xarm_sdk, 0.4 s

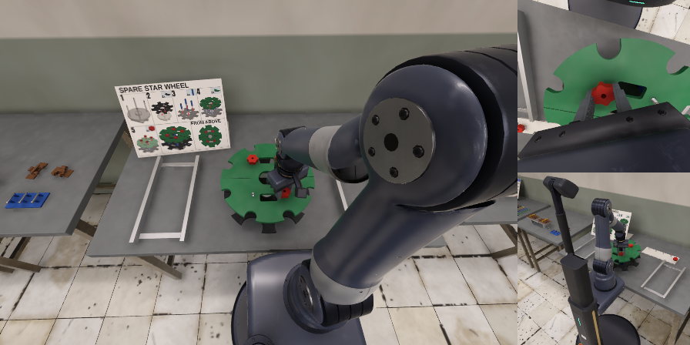R 338 53 165, 0 0 -100, -47 88 0, 34. Base. Head -3 54. Camera 13 150 734, 58 -3 -81, -5 -100 0
arm.set_servo_cartesian([338.5, 52.7, 165.0, 180.0, 0.1, -151.7])
arm.set_gripper_position(261)
base.move(0.0, 0.0, 0.0)
head.move(-3.0, 54.5)

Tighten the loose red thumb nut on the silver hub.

arm.set_servo_cartesian([337.8, 52.4, 164.7, 180.0, 0.1, -154.4])
arm.set_gripper_position(380)
base.move(-0.1, 0.0, 0.0)
